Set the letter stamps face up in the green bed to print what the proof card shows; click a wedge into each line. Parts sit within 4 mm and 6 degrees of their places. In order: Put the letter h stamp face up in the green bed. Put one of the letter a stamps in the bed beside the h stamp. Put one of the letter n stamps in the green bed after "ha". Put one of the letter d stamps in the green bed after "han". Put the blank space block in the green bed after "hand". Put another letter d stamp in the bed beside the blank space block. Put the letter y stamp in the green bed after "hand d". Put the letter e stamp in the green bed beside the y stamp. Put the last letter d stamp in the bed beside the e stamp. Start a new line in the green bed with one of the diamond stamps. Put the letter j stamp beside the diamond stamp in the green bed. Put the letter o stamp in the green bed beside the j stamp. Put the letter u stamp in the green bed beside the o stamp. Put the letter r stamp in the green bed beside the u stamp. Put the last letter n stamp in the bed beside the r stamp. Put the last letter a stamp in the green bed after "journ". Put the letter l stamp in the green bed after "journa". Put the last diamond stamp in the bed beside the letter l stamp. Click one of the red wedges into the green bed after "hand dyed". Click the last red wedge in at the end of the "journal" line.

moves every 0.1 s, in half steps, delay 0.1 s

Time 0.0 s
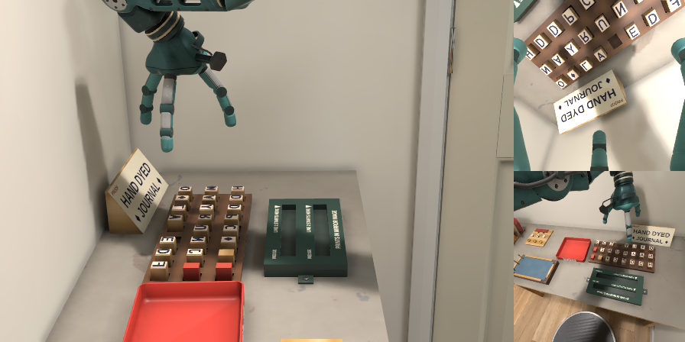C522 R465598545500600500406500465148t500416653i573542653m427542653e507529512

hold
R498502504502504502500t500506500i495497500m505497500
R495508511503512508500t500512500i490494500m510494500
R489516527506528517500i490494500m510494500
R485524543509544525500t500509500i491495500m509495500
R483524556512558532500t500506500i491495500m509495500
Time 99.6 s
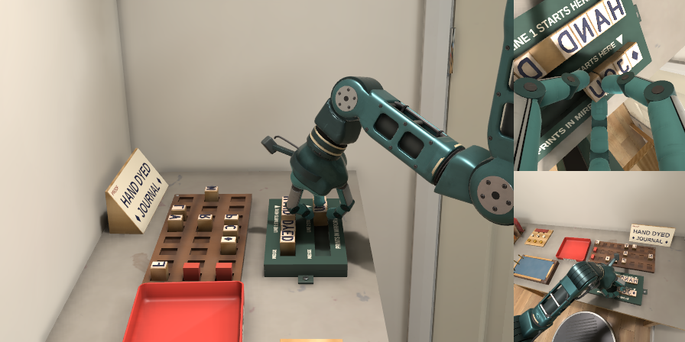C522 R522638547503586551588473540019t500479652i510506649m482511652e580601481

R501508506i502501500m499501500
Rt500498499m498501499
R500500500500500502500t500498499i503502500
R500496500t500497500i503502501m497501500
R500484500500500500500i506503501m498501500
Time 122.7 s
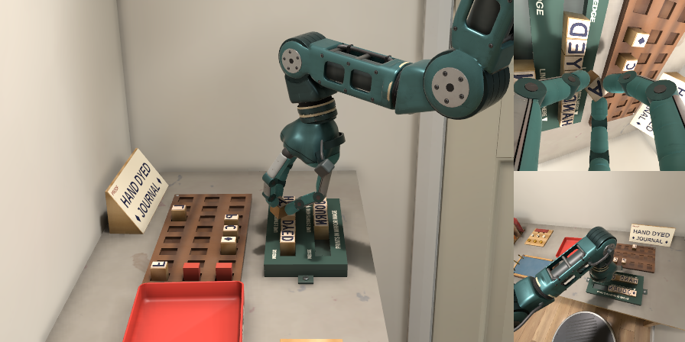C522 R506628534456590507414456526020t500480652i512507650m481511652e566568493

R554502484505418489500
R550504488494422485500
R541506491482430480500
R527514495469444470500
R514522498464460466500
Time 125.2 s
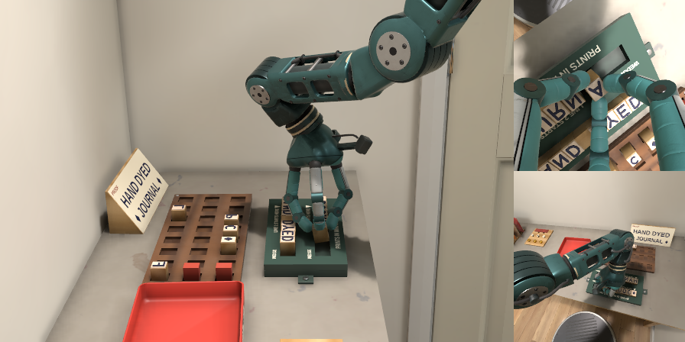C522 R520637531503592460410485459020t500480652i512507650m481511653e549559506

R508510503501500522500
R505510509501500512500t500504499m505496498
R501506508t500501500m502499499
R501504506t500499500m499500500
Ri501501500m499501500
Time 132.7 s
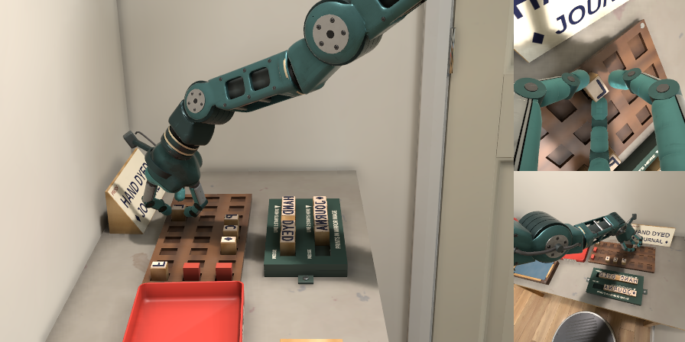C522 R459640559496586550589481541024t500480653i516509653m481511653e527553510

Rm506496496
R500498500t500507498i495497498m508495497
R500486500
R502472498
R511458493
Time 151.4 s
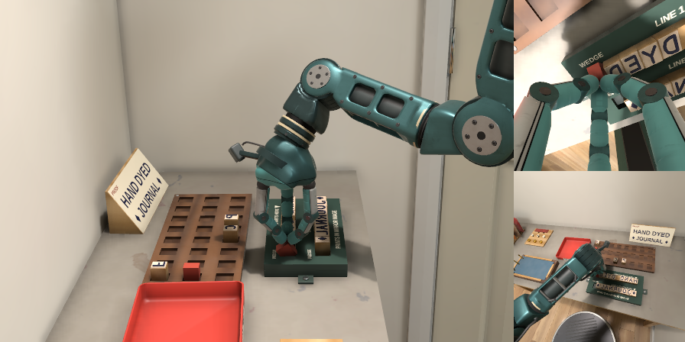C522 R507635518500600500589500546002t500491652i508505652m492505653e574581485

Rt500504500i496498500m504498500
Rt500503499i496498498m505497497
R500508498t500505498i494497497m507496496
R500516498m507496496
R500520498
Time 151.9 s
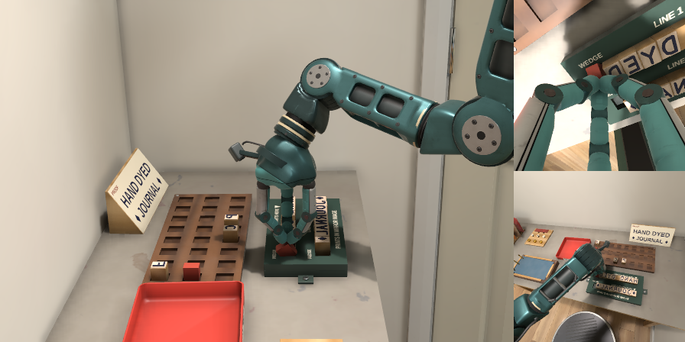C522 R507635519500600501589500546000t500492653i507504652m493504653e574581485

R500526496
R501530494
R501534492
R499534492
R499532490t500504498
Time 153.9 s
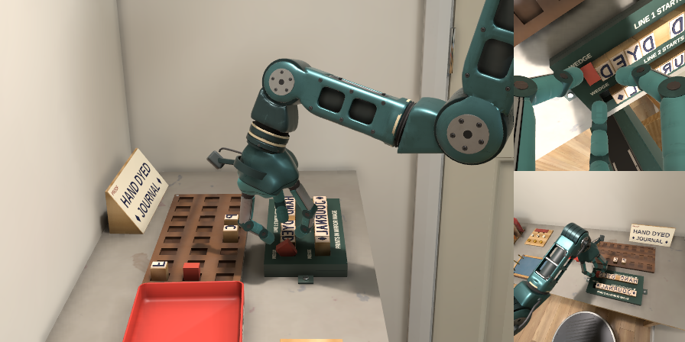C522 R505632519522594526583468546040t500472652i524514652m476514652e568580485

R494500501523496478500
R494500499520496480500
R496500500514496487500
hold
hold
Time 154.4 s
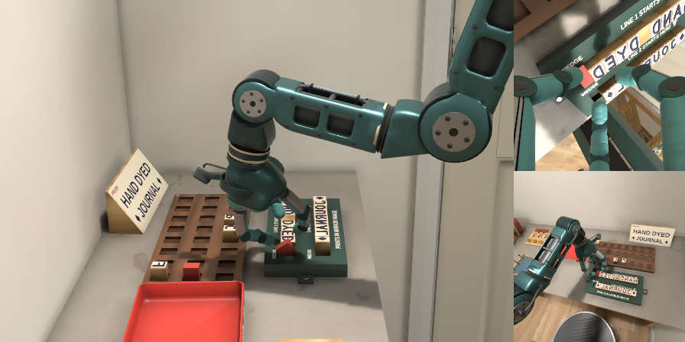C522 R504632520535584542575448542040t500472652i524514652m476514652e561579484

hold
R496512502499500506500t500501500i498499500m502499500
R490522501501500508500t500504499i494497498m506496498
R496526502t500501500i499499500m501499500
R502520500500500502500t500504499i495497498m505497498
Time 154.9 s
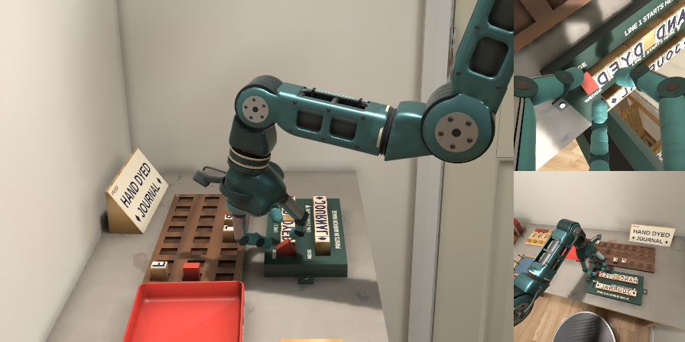C522 R503635520532585543576451541034t500474652i522512652m479512652e562579484

R506514501t500500501i501501501m498501501
R504508500t500502499i497498499m503498499
R502504500t500499501i502501501m498501501
hold
hold
Rt500502501i499499501m501499501
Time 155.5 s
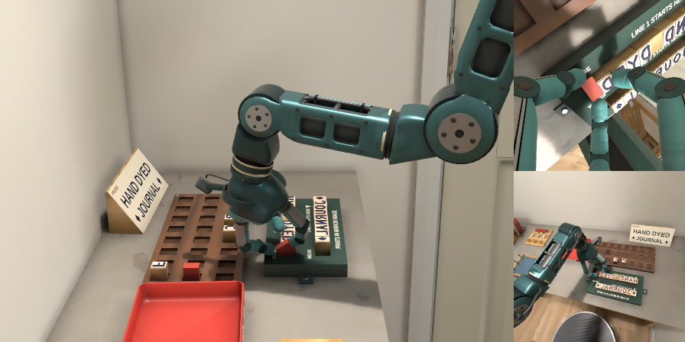C522 R504638520531585542577451542033t500475652i521512652m479512652e563580484

R502502498t500508500i493496500m507496500
Rt500505500i497498500m503499500
Rt500505498i494497498m506496498
R500500500t500505497i496498497m506497497
Rt500506498i494497498m508496497
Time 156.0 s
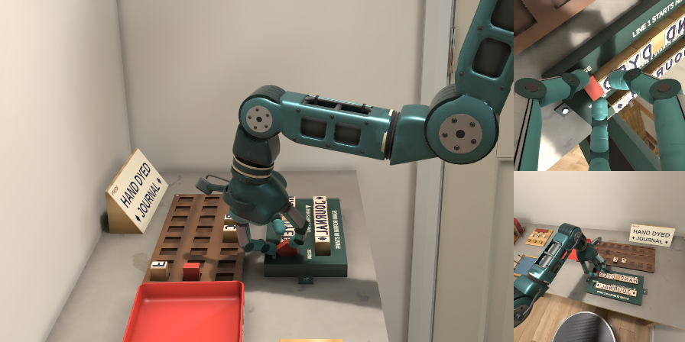C522 R504638520531585542577451542023t500480652i516509652m482510652e563580484

R500494500
R500488500500500502500t500504499i497498499m507496497
R502484500500500514500t500502499i500500501m503498498
R506486499501500526500t500502499i502501501m502499499
R512488497502500534500
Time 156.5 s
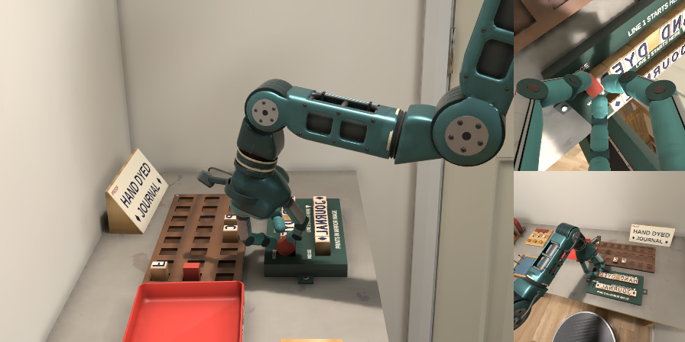C522 R504636520526587542580456542017t500482652i512507650m485509651e565580484

R514488498504500537500
R514490498504500539500
R512494497502500538500
R510498499502500538500
R510500499502500536500
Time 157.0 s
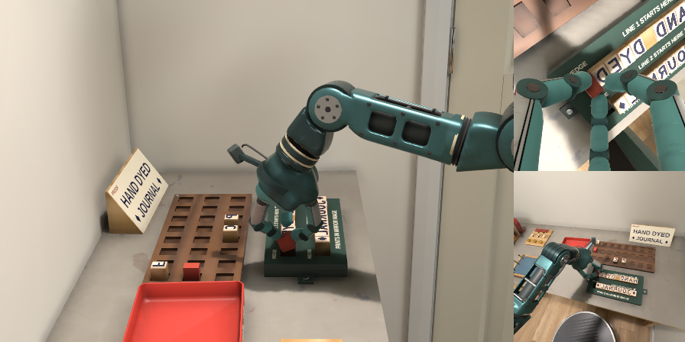C522 R506633519495590544590485541018t500482652i514508651m485509651e584582477

R508500499501500522500
R504500500501500508500
hold
R498502500
R498502500500500502500
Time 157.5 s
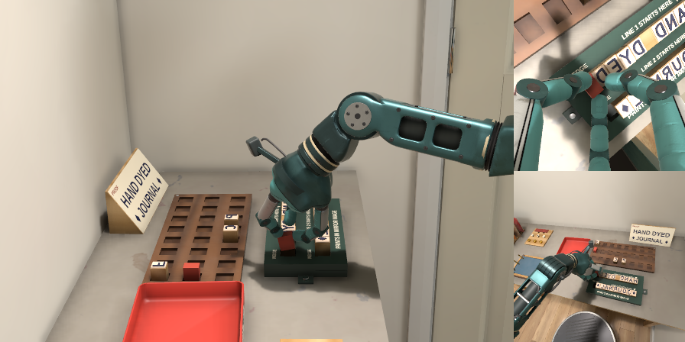C522 R507633519483588545591497541018t500482652i514508651m485509651e593582473

R504504498503502510500
R510508497504502519500
R510510497504502521500
R506510499502502516500
R502512500
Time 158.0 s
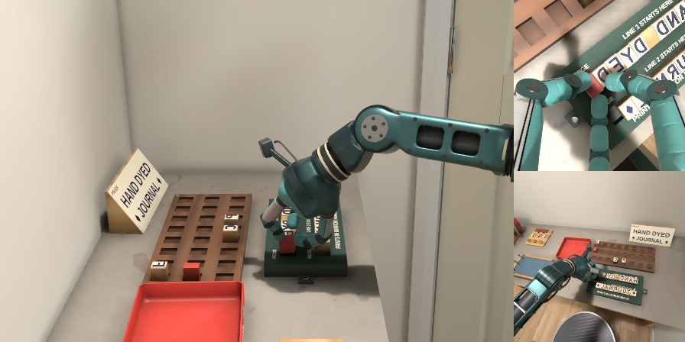C522 R508635519473584547592507540018t500482652i514508651m485509651e598581471

R500514502
R500514502
R500512502
Rt500500499i502501500m501500500
Rt500497500i505503501m497502501
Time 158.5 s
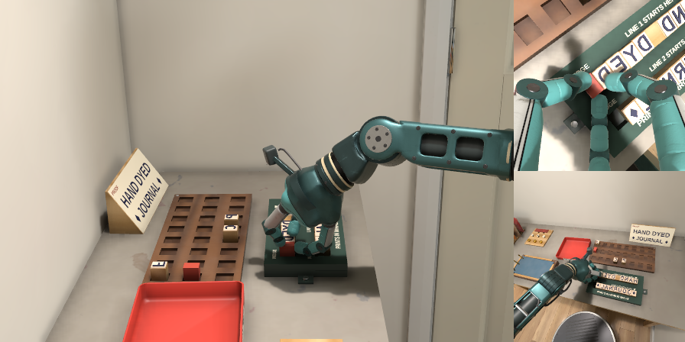C522 R508638519472584547592508539018t500482652i514508651m485509651e599580470

Rt500495501i507504502m495503501
Rt500495501m495503501
Ri503502501
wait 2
R500498498
R500486498
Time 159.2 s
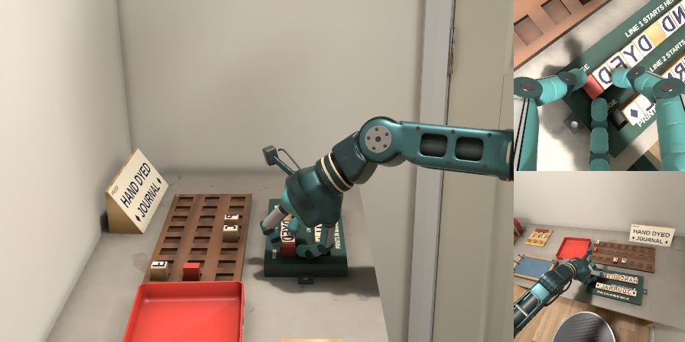C522 R508638519472584547592509539031t500476652i520512653m480512653e599580470

R500474500t500503500i497498500m503498500
R498478502491498493500t500505500i496497500m505497500
R496490502480496486500t500505500
R494498501474494483500t500503499i495497498m505497498
R494500501472494483500t500501500i499499500m501499500
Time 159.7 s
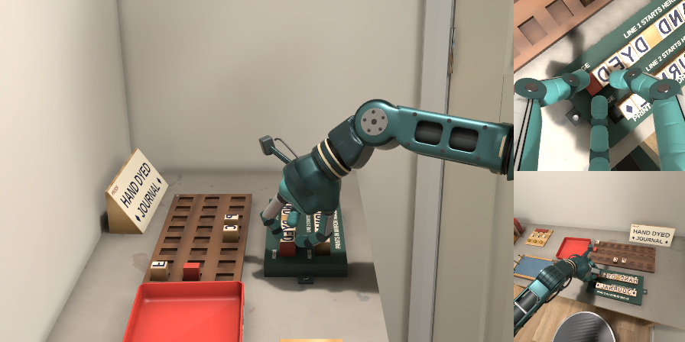C522 R508634519475588541591507540023t500480652i517510653m483510653e596581471

R494500501472496483500
R494498501472496481500
R496500502474494481500
R494500501474494483500
R494500501474496483500
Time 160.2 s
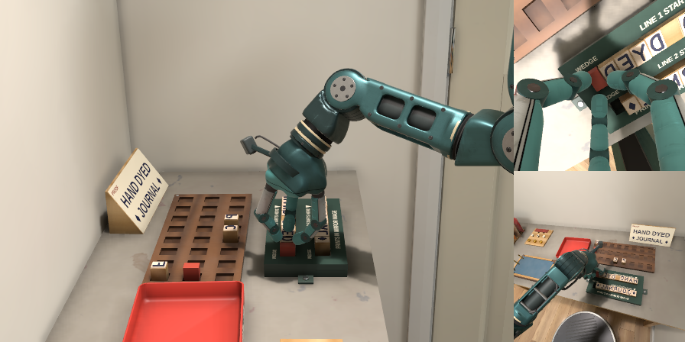C522 R507634519489598517590502543020t500481652i516509653m484509653e583582478

R494500501476496483500t500503500i497498500m503498500
R498502500483496488500t500505500i495497500m505497500
R500502500t500505500
Rt500505500i495497500m505497500
Rt500505500i495497500m505497500
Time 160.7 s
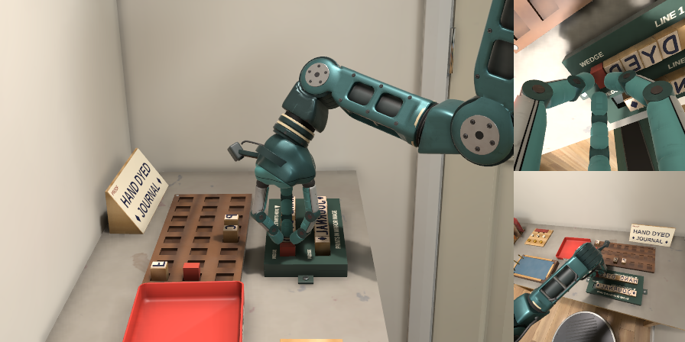C522 R506635518500600500589500546012t500486652i512507653m488507653e574581486

Rt500505500i495497500m505497500
Rt500505500i494497499m505497499
R500502500t500505500m504497499
R500506500t500502499i496498498m504498498
R500510500t500504498i493496497m507496497
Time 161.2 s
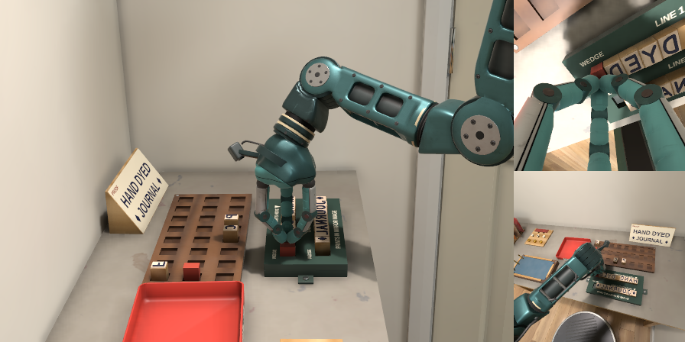C522 R506635518500600500589500546000t500492653i507504653m493504653e574581485

R500510500t500505497i493496496
R500512500t500505498
R500512500
R500516500500502500500
R500522500
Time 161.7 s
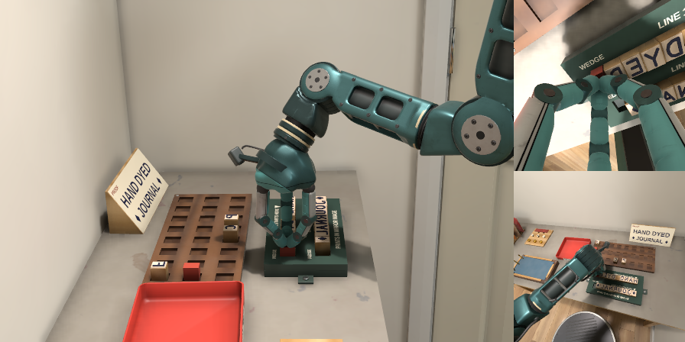C522 R506637518500600500589500546000t500492653i506504653m494504653e574581485

R500524500t500507497i491495495m509495495
hold
hold
R500508500
R500492500t500506497
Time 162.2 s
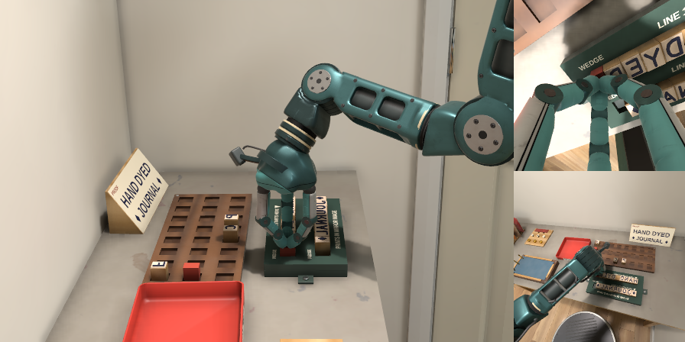C522 R507637518499600500589501546000t500492653i506504653m494504653e574581486

R500480500t500500498i497498497m503498497
R498474498t500490499i508504499m492504499
R493480495504500500500t500483500i515509500m485509500
R481488492510500501500t500484500i515509500m485509500
R459492485516498500500
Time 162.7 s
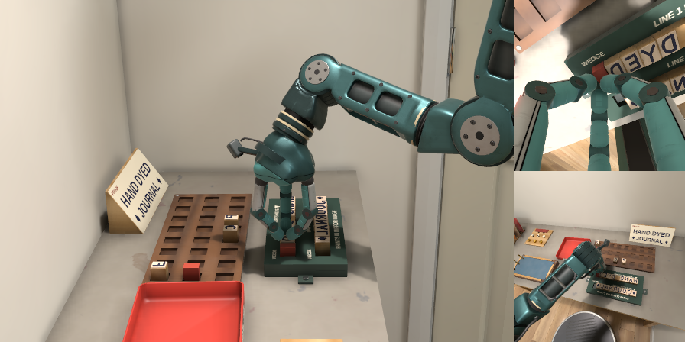C522 R506633518500600501589500546012t500484652i512507652m489507652e574581485

R440494479522498499500t500496500i505503500m495503500
R424496475530500497500
R417498470534500498500
R415500468534500500500
R415502468534500500500
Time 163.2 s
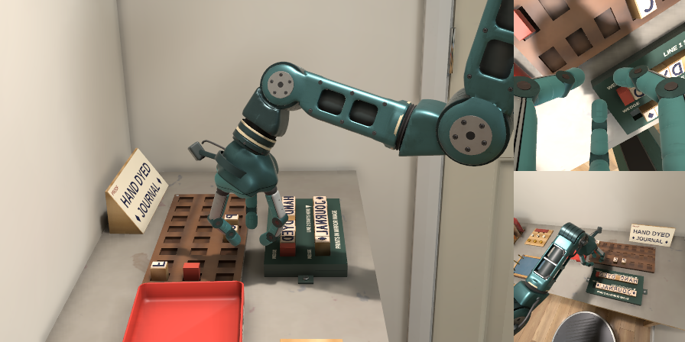C522 R490632513502597523589488545035t500474652i522513652m478513652e566580484

R423504473532500500500
R432508476528498501500
R452516482520498500500
R471520489512500499500
R486514496506500501500
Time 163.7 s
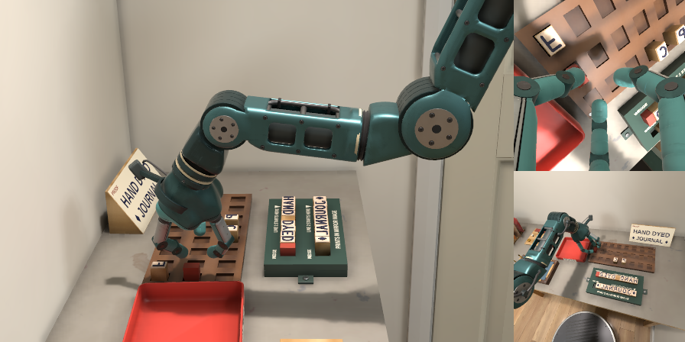C522 R472633507502588548588476540035t500474652i522513652m478513652e552576481

hold
hold
hold
R498510502
R496520502500502500500
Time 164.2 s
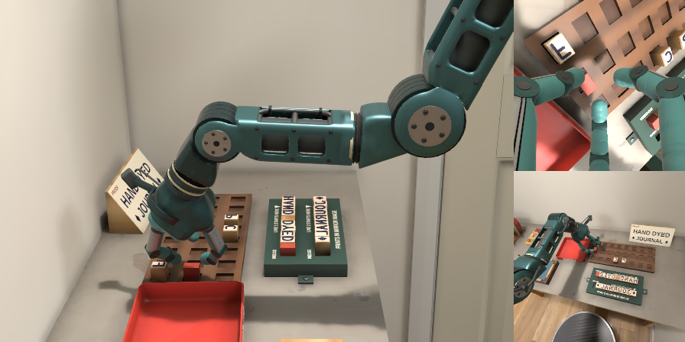C522 R470635507502586550588475540035t500474652i522513652m478513652e550575480

R498522502
R500518500t500503500i498499500m502499500
R500512500t500508500i493496500m507496500
R500508500t500505500i497498500m503498500
Rt500504499i494497498m506497498
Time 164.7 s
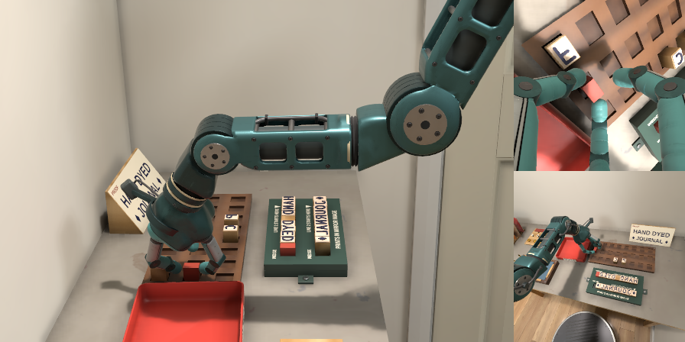C522 R469640507503586550589475539031t500477652i521512652m480512652e549575480

Rt500504498i495497497m507496497
Rt500506497i493496497m508495496
R500498500m507496497
R500486500t500506498
R502472500
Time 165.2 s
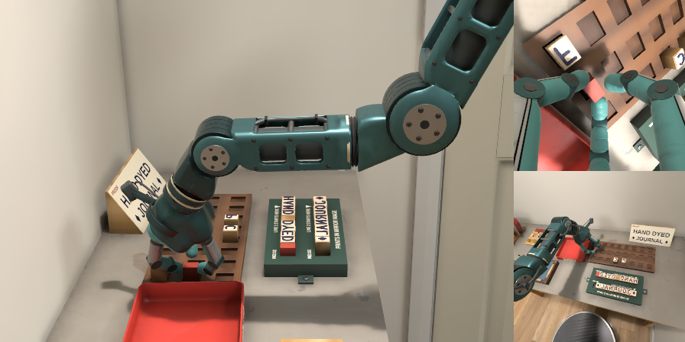C522 R469640507502586550589475539021t500479652i513507650m482510652e548575480

R512458501
R526452505
R545462509
R565480511
R583494514
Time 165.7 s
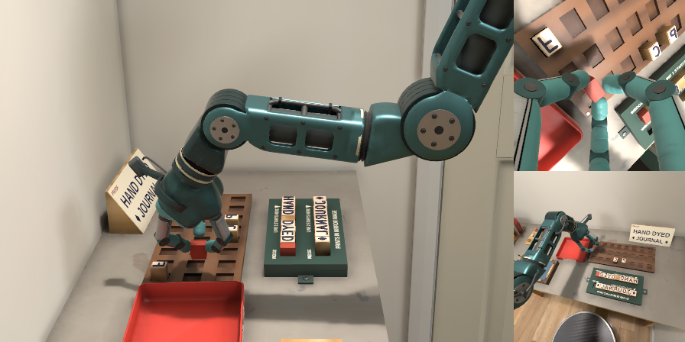C522 R474630508502587550589475539020t500479652i511506649m482510652e555577480

R593498517
R596500519
R597502517
R597502517
R595502517
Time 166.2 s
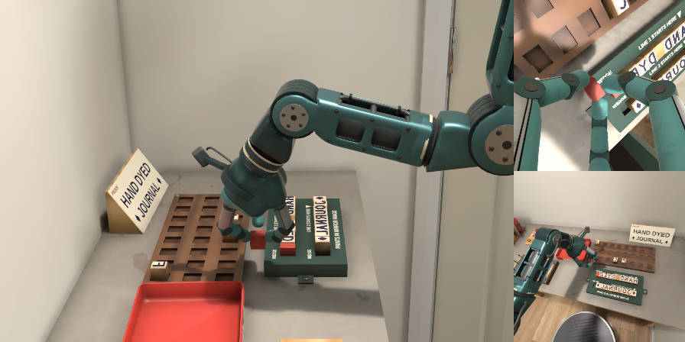C522 R498630512502587550589475539020t500479652i511506649m482510652e577582479

R587504516
R575508515
R553508510
R534508506
hold
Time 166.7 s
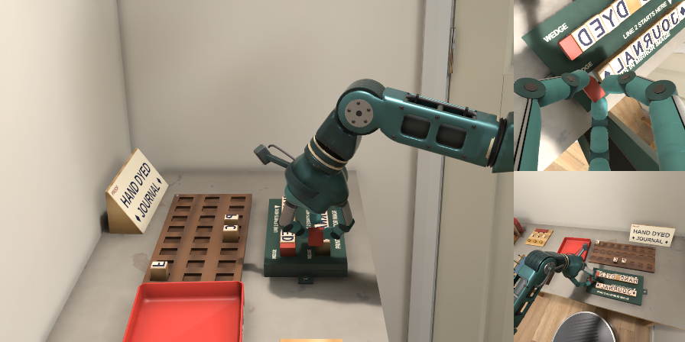C522 R519631516502587550589475539020t500479652i511506649m482510652e596581474

R504502500
R500500500
hold
R500500502
R501506508
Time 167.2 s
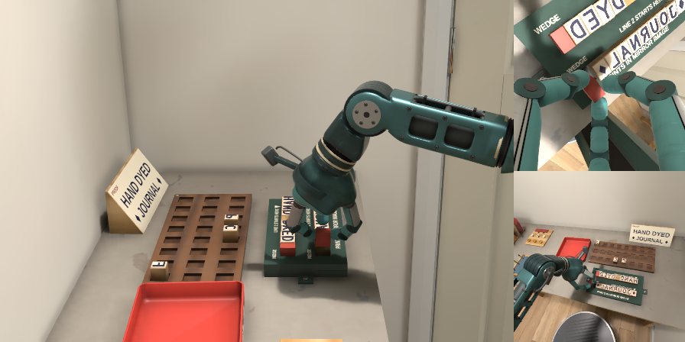C522 R521632516502586550589475539020t500479652i511506649m482510652e597581473

R503512512502500500500
R501518510
R499520506
R500520504
R500518502
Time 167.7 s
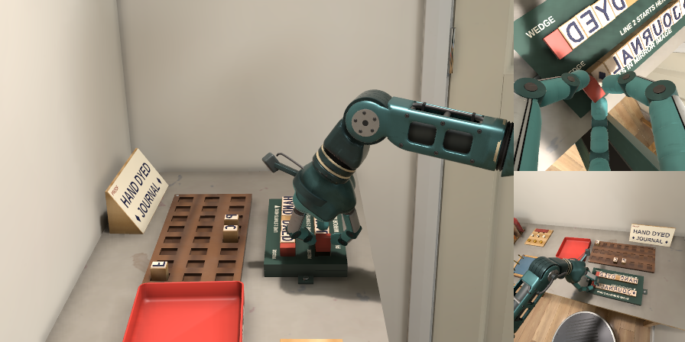C522 R521635519502586551589475539020t500479652i511506649m482510652e597581473

R500516500
R500514500t500504498m505497498
R500510500t500501499m502499499
Rt500499500m499500500
Rt500499500i501501500m499501500
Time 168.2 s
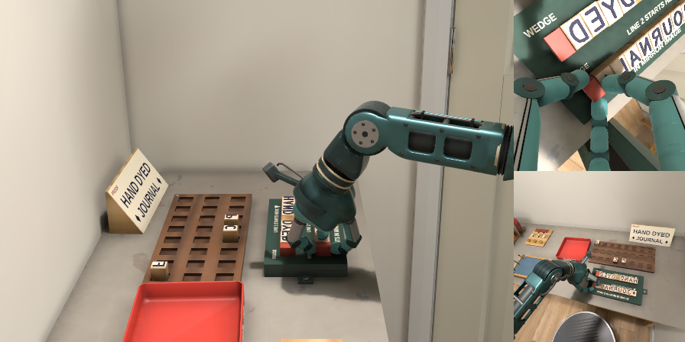C522 R521639519502586551589475539021t500478652i511506649m482511652e597581473

Rt500498500i502501500m498501500
Rt500498500i503502500m498501500
Rt500497500i503502500m498501500
Rt500498500i504503501
Rt500499500i506503502
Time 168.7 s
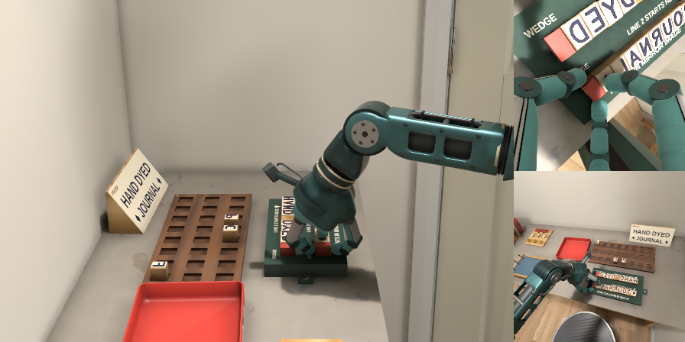C522 R521639519502586551589475539027t500475653i514508649m479512652e597581473

Ri506504503
R500496502i505503502
R500484500
R500476500498500500500t500503500i499500501m502499500
R502482500486500500500t500505500i497498501m504498500
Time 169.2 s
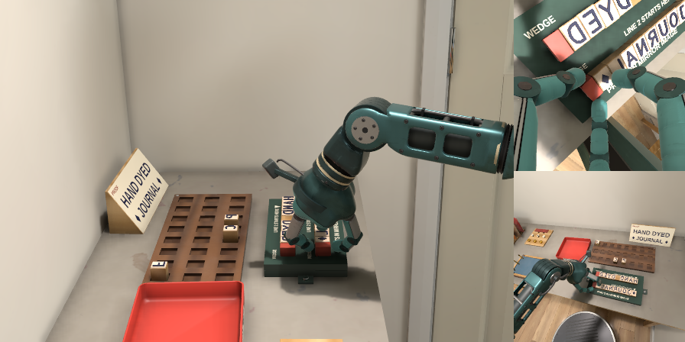C522 R521637519502586551589475539033t500475653i521512652m478512652e597581473

R500490502472500501500t500505500
R498496502464500502500t500505500i496498500m504498500
R498498502462500502500t500503499i497498499m503498499
R500500502464500502500t500506498i493496497m507496497
R500498500464500502500t500501500i499499500m501500500
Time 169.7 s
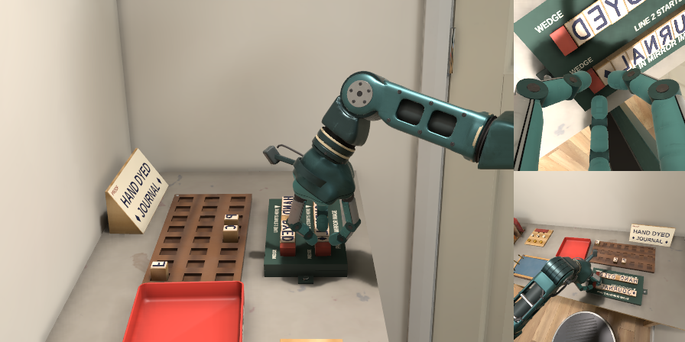C522 R521635518501596529589486544022t500481652i517510652m483510652e591582473

R500500500464500502500t500503499i496498498m503498499
R500498502466500500500t500499501i501501501m498501501
R500500502478500499500t500503501i498499501m502499501
R498502500
Rt500504501i497498501
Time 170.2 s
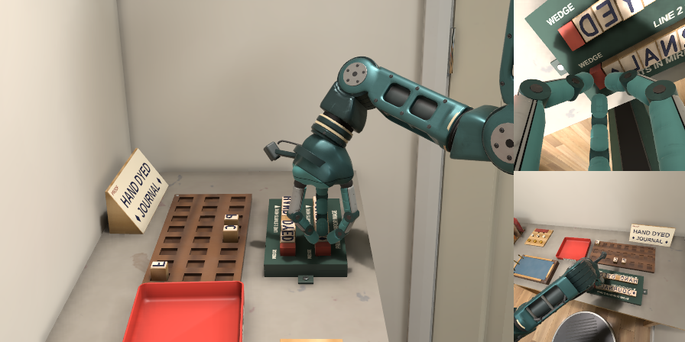C522 R521635518500600500589500546015t500485652i513508652m486508652e583582479

Rt500505500i496498500m504498500
Rt500506500i496497500m504498500
Rt500506500i495497500m504498500
Rt500506500i496497500m504498500
R500504500i495497500m504498500
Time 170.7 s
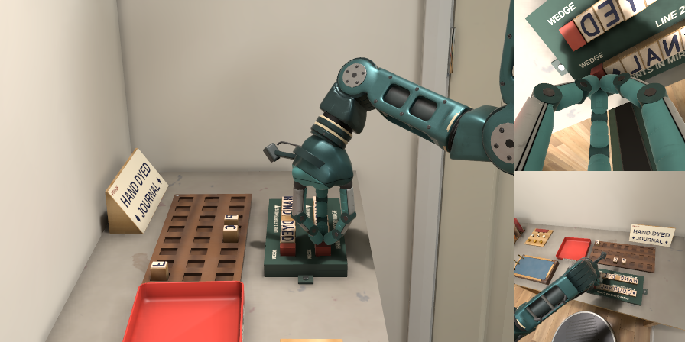C522 R520635518500600500589500546002t500492653i508505653m490506652e582582479

R502510500m504498500
R502514500m505497500
R500516500t500506497i493496496m505497497
R500520498t500507496i492495495m507496496
R500524500
